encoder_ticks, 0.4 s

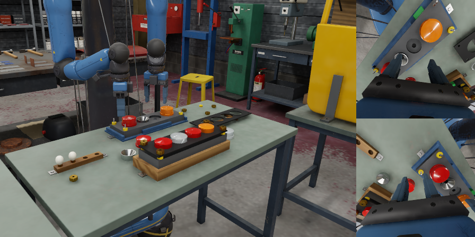R joints -25 -6 121 1 -115 -40, 353 -84 124, -1 1 -100, -91 41 1, 39. L joints -29 -18 131 -1 -113 -15, 282 106 124, 0 1 -100, 70 72 1, 68. Torso joints 769. Base. Camera 1415 -510 525, -79 51 -35, 53 85 3
1762,1981,3421,2057,740,1588,39,1717,1843,3542,2042,759,1873,68,769,0,0,2048

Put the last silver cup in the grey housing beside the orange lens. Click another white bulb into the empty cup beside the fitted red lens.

1942,2034,3356,2051,752,1405,38,1625,1992,3402,2045,751,1967,68,769,0,0,2048
